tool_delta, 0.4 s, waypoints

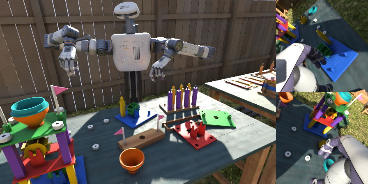R -354 229 827, 1 100 0, 5 0 -100, 52, tips 15 13 124, 24 80 125, 6 80 125, -10 40 66, -21 39 60. L 112 316 931, 0 100 0, 91 0 42, 43, tips 15 -17 124, 24 -76 125, 6 -76 126, -10 -40 66, -21 -40 59. Base. Camera 529, -1 40 92, 100 4 0

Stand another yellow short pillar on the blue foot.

R500500500500500500500t500500500i500500500m500500500r500500500l500500500 L498613532500501515501t500500500i500499500m500500500r500500500l500500500 B500500500
